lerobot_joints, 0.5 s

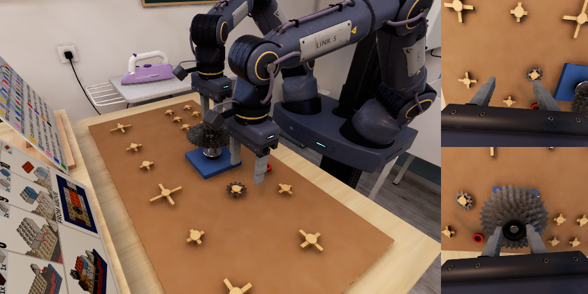R joints -15 46 11 67 -27 78 24, 555 -62 162, 0 0 -100, 14 -99 0, 41. L joints -18 49 -16 57 -8 78 9, 605 154 152, 0 0 -100, 0 -100 0, 67. Torso joints 507. Base. Camera 879 460 482, -46 -68 -56, -83 56 0
{"right_j1.pos": -15.1, "right_j2.pos": 45.7, "right_j3.pos": 11.4, "right_j4.pos": 67.0, "right_j5.pos": -27.0, "right_j6.pos": 78.1, "right_j7.pos": 23.8, "right_grip.pos": 37, "left_j1.pos": -18.2, "left_j2.pos": 48.9, "left_j3.pos": -15.9, "left_j4.pos": 57.5, "left_j5.pos": -8.4, "left_j6.pos": 77.6, "left_j7.pos": 9.5, "left_grip.pos": 61, "t1.pos": 507.4, "forward.pos": 0.0, "left.pos": 0.0, "turn_left.pos": 0.0}

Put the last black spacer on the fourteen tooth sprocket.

{"right_j1.pos": -15.0, "right_j2.pos": 46.1, "right_j3.pos": 11.2, "right_j4.pos": 67.9, "right_j5.pos": -27.1, "right_j6.pos": 76.8, "right_j7.pos": 24.1, "right_grip.pos": 28, "left_j1.pos": -18.2, "left_j2.pos": 48.9, "left_j3.pos": -15.9, "left_j4.pos": 57.5, "left_j5.pos": -8.4, "left_j6.pos": 77.6, "left_j7.pos": 9.5, "left_grip.pos": 61, "t1.pos": 507.4, "forward.pos": 0.0, "left.pos": 0.0, "turn_left.pos": 0.0}
